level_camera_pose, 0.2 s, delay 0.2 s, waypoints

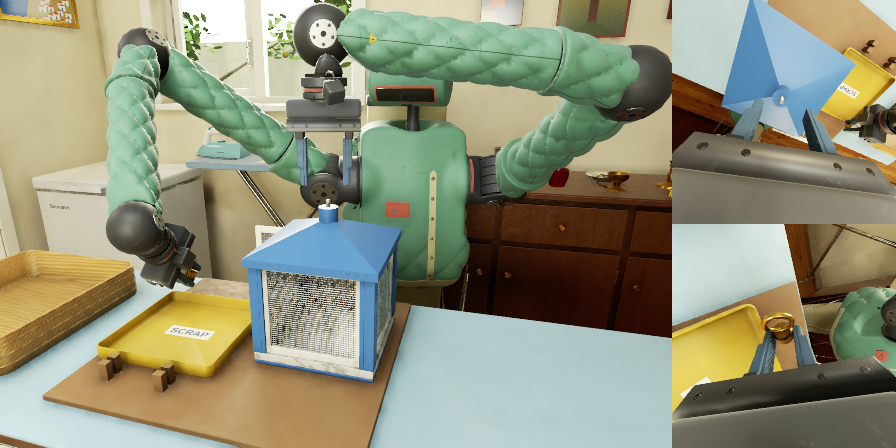R -300 378 857, 15 71 69, 26 -70 66, 25. L -18 149 714, 0 100 0, -100 0 4, 56. Camera 455, 0 30 95, 100 1 0
R425594464515571569526430566025 L495537429500600500400500504056

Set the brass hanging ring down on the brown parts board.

R428595470517573566582453531000 L496537428500600500400500504056
